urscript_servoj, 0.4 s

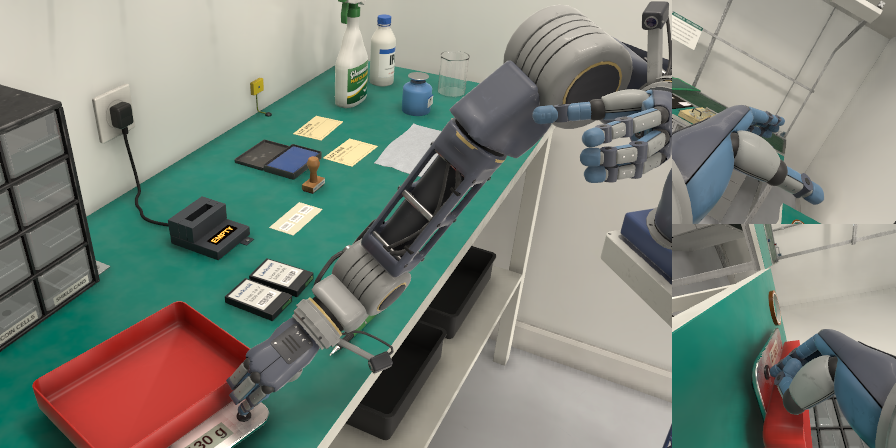R joints -12 60 -13 92 -26 -38 -7, 886 -63 33, 55 -17 -82, 68 66 32, 0, tips 17 37 68, 14 41 104, 5 36 63, -8 34 56. L joints -19 -2 13 143 64 -74 44, 618 75 425, 99 -14 -8, -15 -97 -19, 81, tips 13 10 103, 18 -89 104, 3 -89 105, -11 -90 102. Torso joints 581. Camera 949 533 669, -23 -81 -54, -96 27 1
servoj([-0.2053, 1.0535, -0.2286, 1.5978, -0.4526, -0.6716, -0.1163]) # right
rq_move(255) # right
set_thumb([0.017, 0.037, 0.068]) # right
set_index([0.014, 0.041, 0.104]) # right
set_middle([0.005, 0.036, 0.063]) # right
set_ring([-0.008, 0.034, 0.056]) # right
servoj([-0.3241, -0.0417, 0.2294, 2.4993, 1.1192, -1.2860, 0.7729]) # left
rq_move(0) # left
set_thumb([0.013, 0.010, 0.103]) # left
set_index([0.018, -0.089, 0.104]) # left
set_middle([0.003, -0.089, 0.105]) # left
set_ring([-0.011, -0.090, 0.102]) # left
set_torso([0.581])

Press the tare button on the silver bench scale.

servoj([-0.2062, 1.0715, -0.2291, 1.5890, -0.4440, -0.6788, -0.1222]) # right
set_thumb([0.017, 0.037, 0.067]) # right
set_index([0.014, 0.043, 0.105]) # right
